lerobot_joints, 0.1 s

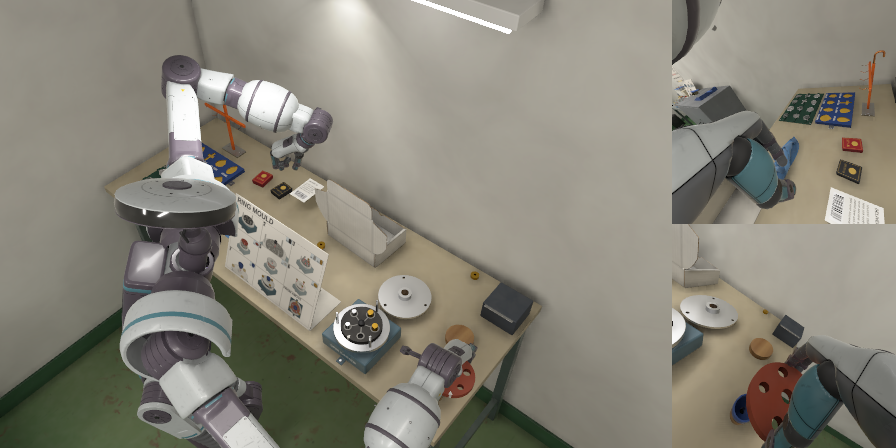R joints 67 46 -55 107 62 -64 5, 697 -126 960, 0 0 -100, 71 71 0, 119, tips 21 -12 152, 30 129 153, 6 128 155. L joints 55 109 -53 122 96 -109 -160, 276 650 1083, 0 20 -98, 100 -3 -1, 13, tips 21 -35 154, 23 -82 155, 9 -54 93. Torso joints 516. Base. Camera 388 -939 2440, 2 69 -72, 100 -7 -4
{"right_j1.pos": 67.3, "right_j2.pos": 46.3, "right_j3.pos": -54.8, "right_j4.pos": 107.1, "right_j5.pos": 62.2, "right_j6.pos": -63.6, "right_j7.pos": 5.4, "right_grip.pos": 100, "right_thumb_x.pos": 20.9, "right_thumb_y.pos": -11.7, "right_thumb_z.pos": 151.7, "right_index_x.pos": 30.5, "right_index_y.pos": 128.8, "right_index_z.pos": 153.4, "right_middle_x.pos": 5.7, "right_middle_y.pos": 128.4, "right_middle_z.pos": 154.7, "left_j1.pos": 55.3, "left_j2.pos": 108.8, "left_j3.pos": -53.2, "left_j4.pos": 122.2, "left_j5.pos": 96.3, "left_j6.pos": -109.3, "left_j7.pos": -160.2, "left_grip.pos": 11, "left_thumb_x.pos": 21.4, "left_thumb_y.pos": -34.7, "left_thumb_z.pos": 153.6, "left_index_x.pos": 22.9, "left_index_y.pos": -81.5, "left_index_z.pos": 155.2, "left_middle_x.pos": 8.7, "left_middle_y.pos": -54.3, "left_middle_z.pos": 92.9, "t1.pos": 516.3, "forward.pos": 0.0, "left.pos": 0.0, "turn_left.pos": 0.0}

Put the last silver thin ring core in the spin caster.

{"right_j1.pos": 67.2, "right_j2.pos": 46.3, "right_j3.pos": -54.8, "right_j4.pos": 107.0, "right_j5.pos": 62.2, "right_j6.pos": -63.6, "right_j7.pos": 5.3, "right_grip.pos": 88, "right_thumb_x.pos": 19.7, "right_thumb_y.pos": -4.1, "right_thumb_z.pos": 152.8, "right_index_x.pos": 30.7, "right_index_y.pos": 118.2, "right_index_z.pos": 156.3, "right_middle_x.pos": 5.3, "right_middle_y.pos": 122.9, "right_middle_z.pos": 155.4, "left_j1.pos": 53.2, "left_j2.pos": 109.1, "left_j3.pos": -52.2, "left_j4.pos": 120.9, "left_j5.pos": 99.1, "left_j6.pos": -107.8, "left_j7.pos": -158.4, "left_grip.pos": 10, "left_thumb_x.pos": 21.2, "left_thumb_y.pos": -34.9, "left_thumb_z.pos": 153.6, "left_index_x.pos": 22.7, "left_index_y.pos": -80.9, "left_index_z.pos": 155.1, "left_middle_x.pos": 8.7, "left_middle_y.pos": -53.8, "left_middle_z.pos": 92.2, "t1.pos": 517.1, "forward.pos": -0.2, "left.pos": 0.0, "turn_left.pos": 0.0}
